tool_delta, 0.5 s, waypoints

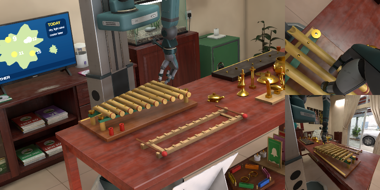R 41 633 1833, -53 79 -31, 64 61 47, 13, tips 15 27 124, 15 67 125, 6 43 74. Base. Camera 1551, -4 36 93, 100 10 0

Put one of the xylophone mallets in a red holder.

R438507485501540549491t500506500i500495500m500500501 B500500500
